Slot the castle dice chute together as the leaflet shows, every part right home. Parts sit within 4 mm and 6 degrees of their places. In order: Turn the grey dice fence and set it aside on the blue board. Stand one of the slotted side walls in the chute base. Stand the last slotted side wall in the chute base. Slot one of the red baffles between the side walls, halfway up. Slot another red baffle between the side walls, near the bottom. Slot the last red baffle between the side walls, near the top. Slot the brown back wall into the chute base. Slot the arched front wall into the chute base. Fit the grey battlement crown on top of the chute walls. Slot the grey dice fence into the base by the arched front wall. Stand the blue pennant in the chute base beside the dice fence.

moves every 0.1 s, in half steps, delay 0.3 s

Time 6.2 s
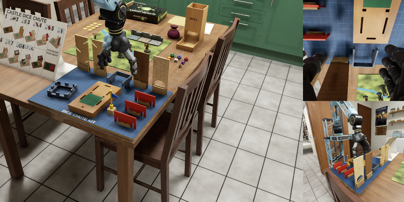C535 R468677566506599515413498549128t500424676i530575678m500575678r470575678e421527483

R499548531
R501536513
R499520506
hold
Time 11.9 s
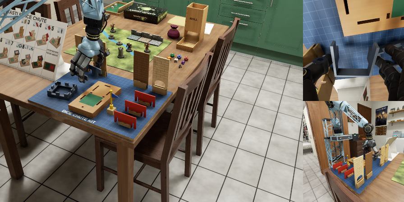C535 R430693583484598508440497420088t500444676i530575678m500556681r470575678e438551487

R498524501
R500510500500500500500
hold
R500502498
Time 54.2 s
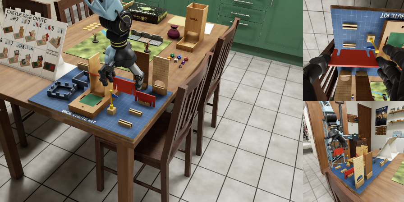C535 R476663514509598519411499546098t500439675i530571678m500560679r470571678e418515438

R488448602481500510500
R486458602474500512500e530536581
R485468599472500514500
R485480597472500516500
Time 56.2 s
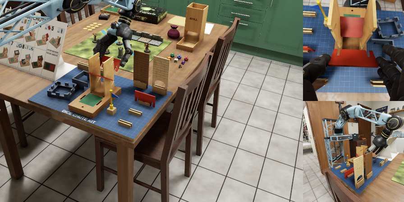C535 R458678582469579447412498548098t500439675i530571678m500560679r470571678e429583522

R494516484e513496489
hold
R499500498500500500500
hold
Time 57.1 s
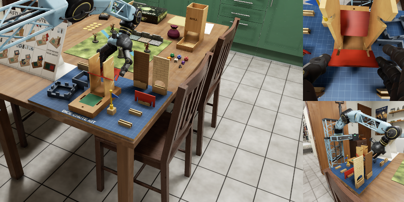C535 R458687579468576443412499548098t500439675i530571678m500560679r470571678e430591523

R496506493500500502500
R494506492
R494506490
R496504491
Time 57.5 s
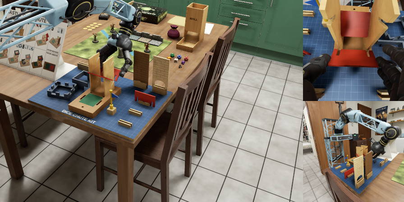C535 R458688578468576443412499548098t500439675i530571678m500560679r470571678e431590523

R496506491
R494508490
R494508490
R496506493
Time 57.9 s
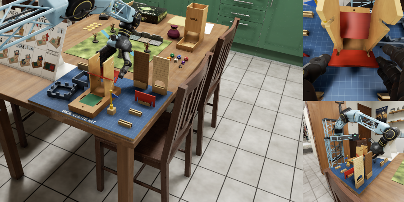C535 R457689576467576443412498548098t500439675i530571678m500560679r470571678e431589521

R496504493
R497502495
hold
hold
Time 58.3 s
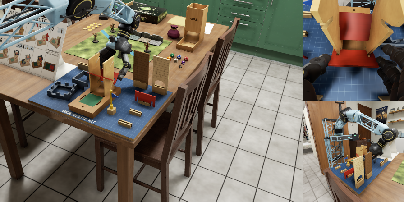C535 R456690574467576443412498548098t500439675i530571678m500560679r470571678e432588520

hold
R499500498
R497500495
R496502493
R496506493
R496508491
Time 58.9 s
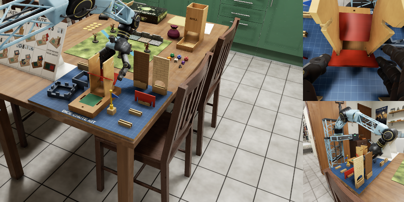C535 R456690574467576443412498548098t500439675i530571678m500560679r470571678e432588520

R494508490
R494508490
R494508490
R494508490
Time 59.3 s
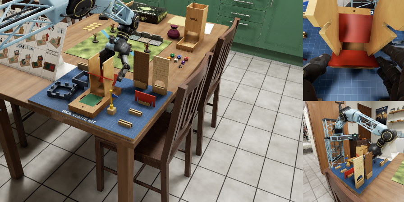C535 R455691573468576443412498548098t500439675i530571678m500560679r470571678e433587519

R494508490
R494508490
R494508490
R494508490
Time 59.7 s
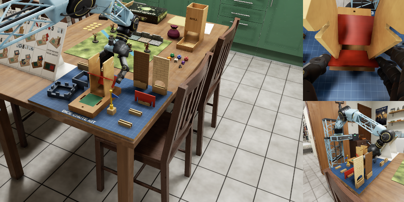C535 R454692571468576443412498548098t500439675i530571678m500560679r470571678e433585518

R495508488
R495508488
R494506490
R494506490
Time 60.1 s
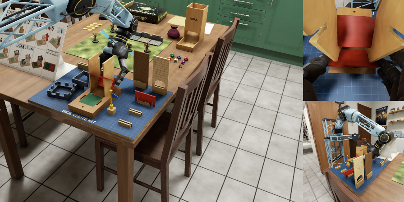C535 R453694569468576443412498548098t500439675i530571678m500560679r470571678e434584517

R494508490
R495508488
R496506491
hold
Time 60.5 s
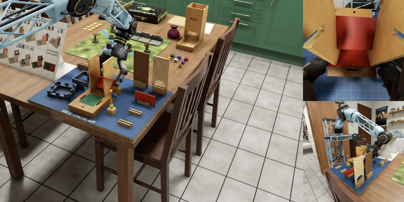C535 R452695567467576443412498548098t500439675i530571678m500560679r470571678e434583516

R497504495
hold
hold
hold
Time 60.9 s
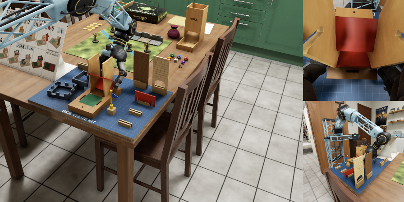C535 R451696566467576443412498548098t500439675i530571678m500560679r470571678e435583516

R500500500t500499500m500486500
Rt500499500m500498500
R500500500i500501500m500501500r500501500
hold
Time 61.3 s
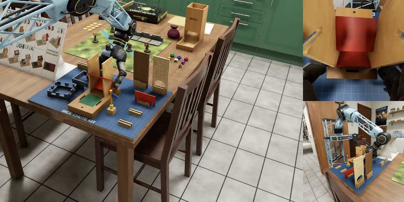C535 R451696566467576443412498548098t500439675i530571678m500560679r470571678e435583515

Rt500501500i500502500m500501500r500502500
R501496502t500500501i500502500m500501500r500502500
R507486512t500497500i500504500m500504500r500504500
R513474524i500502500r500502500
R520460536502500500500
R525450543505500497500t500494501i500499500m500505500r500499500
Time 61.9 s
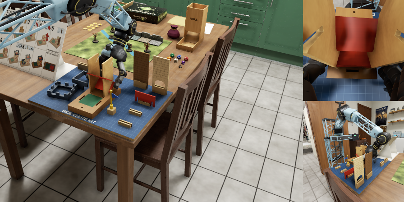C535 R451696566467576443412498548103t500436675i530572678m500562679r470572678e435583516

R529444542512500493500i500498500r500498500
R533440535517500490500t500495500i500497500m500504499r500497500
R545442519524500487500t500497500i500497500r500497500
R554448507528500486500
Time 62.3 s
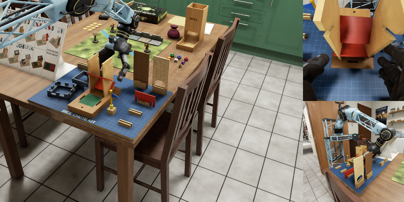C535 R456688573468577445412498548110t500433675i530574678m500566679r470574678e433584518

R567456487533500483500e522418425
R576466473538500480500e525410403
R580480457540500479500e524410391
R577494446542500477500e521416384
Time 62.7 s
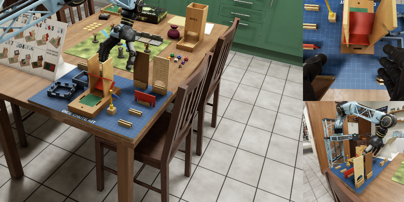C535 R465676578475587458412498547118t500428676i530571678m500570678r470571678e433572513

R565506442540500479500
R552512436535500482500
R539520429533500483500
R531526423535502484500
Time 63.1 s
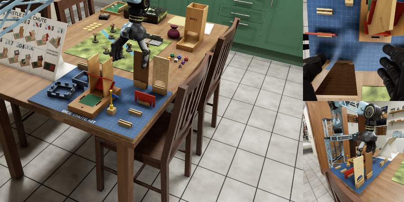C535 R482672571490598484412498547119t500428676i530571678m500570678r470571678e438554491

R525538413537502482500
R520550408535500482500
R514556425528500486500
R510558451519500490500
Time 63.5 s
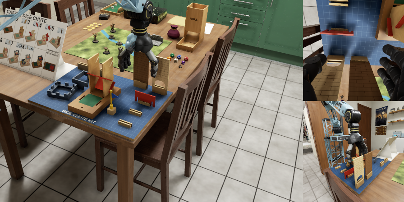C535 R492676557503600509412498547119t500428676i530571678m500570678r470571678e440542469

R508554477510500494500
R505542495
R501522502
hold
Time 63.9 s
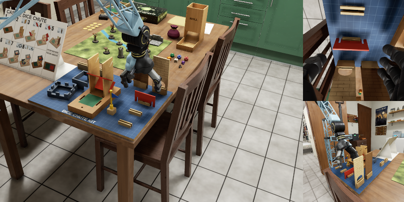C535 R496687542514595529411498546119t500428676i530571678m500570678r470571678e442540454

R500500500
hold
R500502500
R501512504
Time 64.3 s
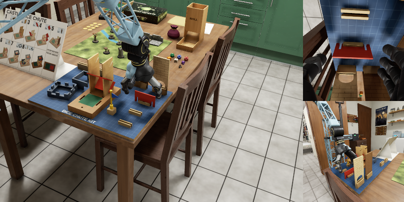C535 R496693542514594531411499546119t500428676i530571678m500570678r470571678e444543455

R504524507
R506530510502500500500
R504528509
R503524507
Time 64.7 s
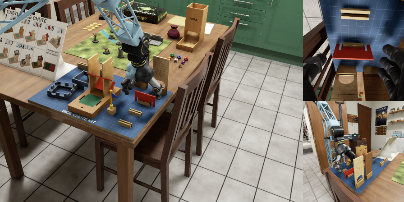C535 R496695542514594530411499546119t500428676i530571678m500570678r470571678e444544455

R503518507
R501510504
hold
hold
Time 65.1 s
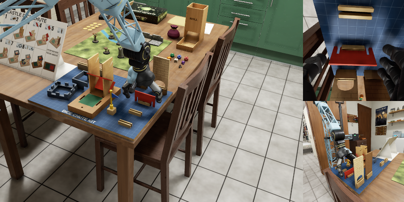C535 R498701544514594531411498546119t500428676i530571678m500570678r470571678e447549458

hold
Rt500510500m500483501
Rm500482502
Rt500508500m500482501
Rt500506500m500485500
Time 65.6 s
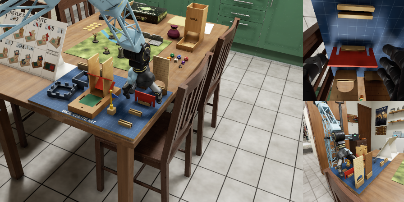C535 R498701544514594531411498546119t500428676i530571678m500570678r470571678e447550458

Rt500510499m500482499
Rt500512499
Rt500514500
Rt500518500
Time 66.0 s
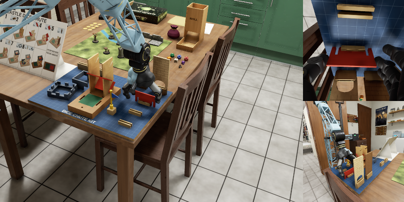C535 R498701544514594531411498546100t500433676i530571678m500556680r470571678e447550458

Rt500522500
Rt500524500
hold
hold
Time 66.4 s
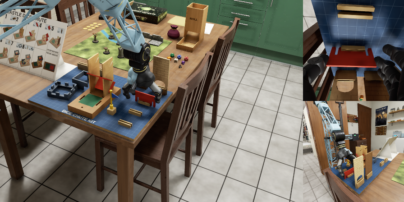C535 R498701544514594531411498546098t500434675i530571678m500556679r470571678e447550458

R500486500
R500472500
R500464500
R500470500
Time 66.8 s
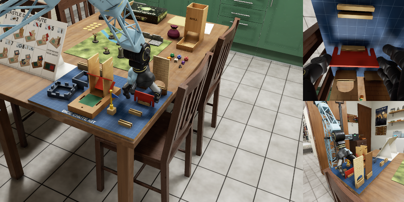C535 R498701544514594531411498546098t500441676i530571678m500562679r470571678e447550459

R500482500
hold
hold
R500500500
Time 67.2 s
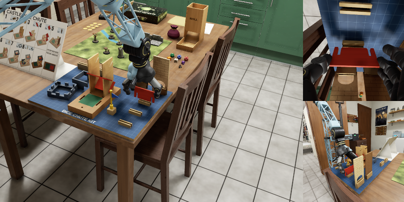C535 R498695544514594531411498546098t500441676i530571678m500562679r470571678e445546456

R500496502
R494486515500500502500
R488470534495500503500
R480452557486500507500
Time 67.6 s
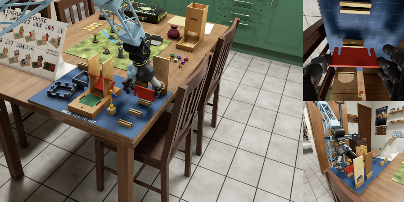C535 R498694544514594531411498546098t500441676i530571678m500562679r470571678e445546456

R472438576474500512500
R464434582467500517500
R458434582462500520500
R451436577460500521500
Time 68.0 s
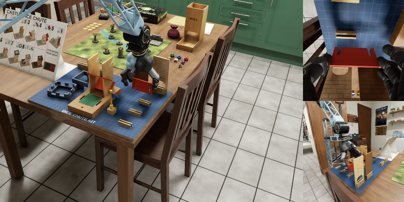C535 R494687553510596525412498547098t500441676i530571678m500562679r470571678e443544460

R446438573460500521500
R437440565458500521500
R429440557458500523500e476556607
R421444547458500523500e474560603
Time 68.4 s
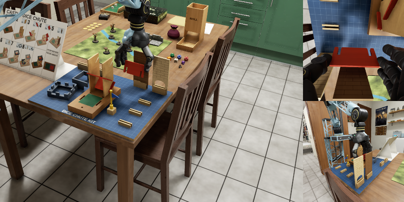C535 R485673569496600498412497547098t500441676i530571678m500562679r470571678e438546480

R416452535458500523500e471564598
R424470519463500518500e476554574
R445494497474500512500e486532542
R467510482486500509500
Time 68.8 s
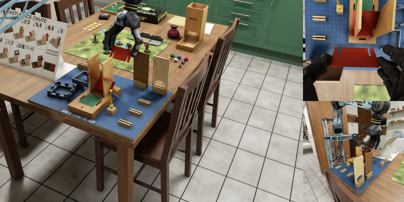C535 R469660579481593470412497548098t500441676i530571678m500562679r470571678e433556501

R482514479
R491510487
hold
hold
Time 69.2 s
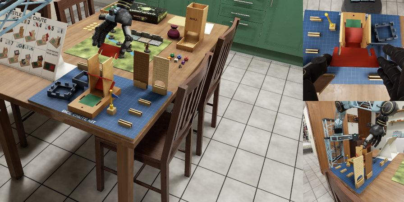C535 R458659578473585455412498548098t500441676i530571678m500562679r470571678e429563511

R500500500
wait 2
R499500498498500500500
R497502495
R496506493
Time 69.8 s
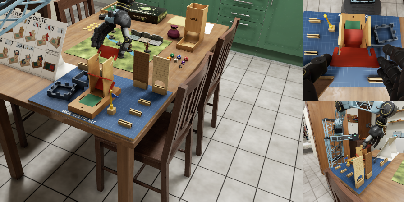C535 R458660577473585455412498548098t500441676i530571678m500562679r470571678e430562510

R496506491
R496504491
R496504491
R496504491
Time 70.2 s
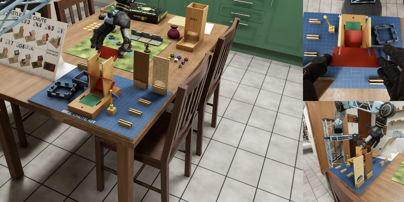C535 R457661576473585454412498548098t500441676i530571678m500562679r470571678e430562510

R495506488
R495506488
R495506488
R494508490
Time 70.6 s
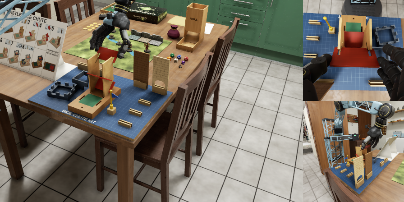C535 R456662574473585454412498548098t500441676i530571678m500562679r470571678e430560509

R496506493
hold
hold
hold
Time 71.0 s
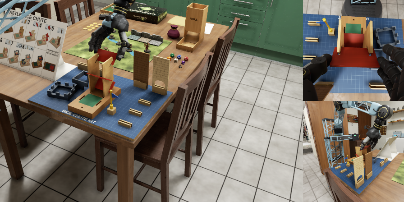C535 R455663572473585454412498548098t500441676i530571678m500563679r470571678e430559507

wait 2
R497500497
R496504493
R496506491
R496508491
R496508493
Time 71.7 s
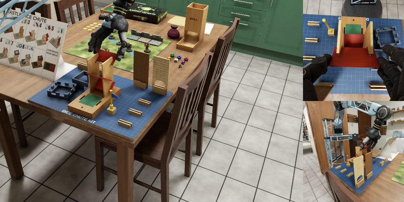C535 R455663572473585454412498548098t500441676i530571678m500563679r470571678e430558507

R494508490
R494506490
R494506490
R494508490
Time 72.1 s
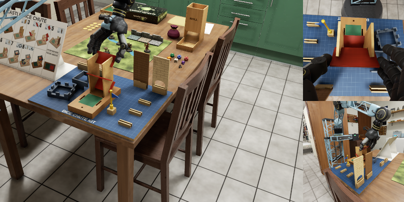C535 R454665570473585454412498548098t500441676i530571678m500563679r470571678e430557506

R496508491
R496508491
R494508490
R494508490
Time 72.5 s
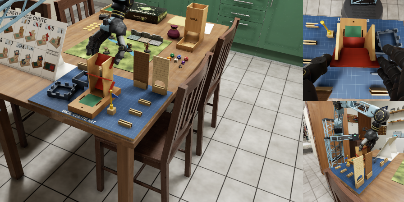C535 R453666568473585454412498548098t500441676i530571678m500563679r470571678e430556505

R494508490
R494508490
R496506491
R496506491
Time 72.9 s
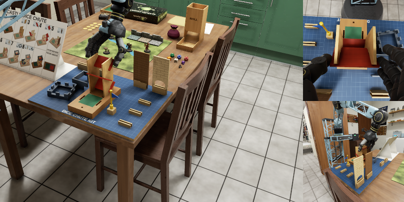C535 R452668566473585454412498548098t500441676i530571678m500563679r470571678e431556504

R496506491
hold
R499502498
hold
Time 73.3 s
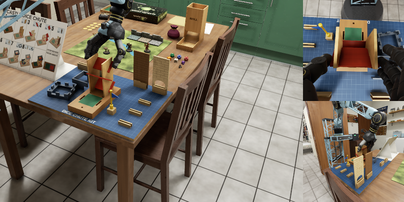C535 R451669565473585454412498548098t500441676i530571678m500563679r470571678e431555503

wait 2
R500504500
R501506502
R503506503
R503506503
R503506503
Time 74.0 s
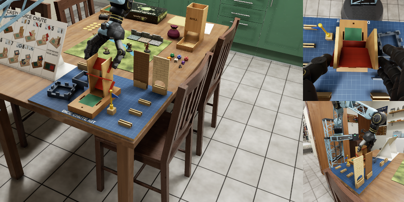C535 R451669565473585454412498548098t500442676i530571678m500563679r470571678e431555503

R501506504
R501506502
hold
hold
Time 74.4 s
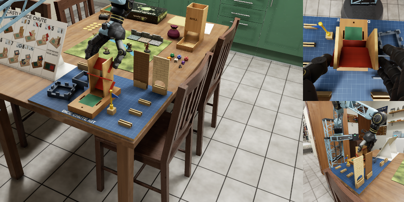C535 R452670565473585454412498548098t500442676i530571678m500563679r470571678e431556503

Rt500495500i500506500m500491501r500506500
Rt500491501i500507500m500510500r500507500
Rt500490501i500507500m500513499r500507500
Rt500491501m500516498
Rt500491500
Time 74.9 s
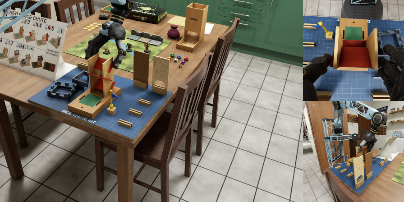C535 R452670566473585454412498548100t500440676i530574678m500563679r470574678e431556504

Rt500491500m500505500
Rt500491499
Rt500492499m500499501
Rt500494499
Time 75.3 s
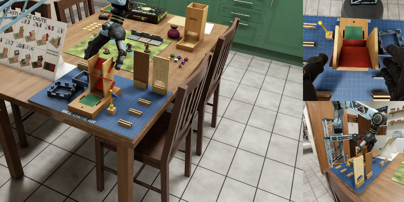C535 R452670565473585454412498548126t500429677i530578678m500579678r470579678e431557504

Rm500499500
hold
hold
R506488510t500504500i500497500m500498500r500497500
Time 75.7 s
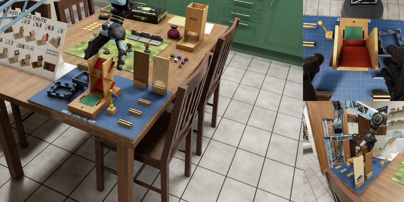C535 R452670566473585454412498548135t500421676i530578678m500579678r470579678e431557504

R511474521t500508500i500494500m500494500r500494500
R516464528t500510500i500491500m500491500r500491500
R518460529500502500500t500509500i500490500m500489500r500490500
R523464526502512499500t500507500i500489500m500489500r500489500
R524470522507522497500t500505500i500489500m500489500r500489500
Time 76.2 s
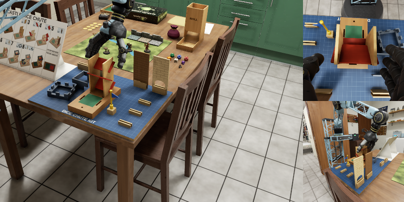C535 R453668568473585455412498548130t500423676i530576678m500576678r470576678e431557505

R525476514509528496500t500505500i500489500m500489500r500489500
R524480510510528494500t500506500i500489500m500489500r500489500
R525484508510528494500t500508500i500488500m500488500r500488500
R525488508510528494500t500509500i500488500m500488500r500488500
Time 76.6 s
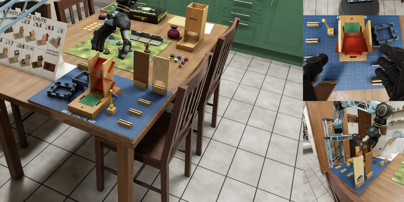C535 R458660574470586459417498555108t500432676i530563678m500563678r470563678e431558506

R528488505510530494500t500510500i500488500m500488500r500488500e515488471
R530488503510534492500t500510500i500489500m500488500r500489500
R534488504511540490500t500509500i500489500m500488500r500489500
R537488507511544488500t500509500i500488500m500488500r500488500
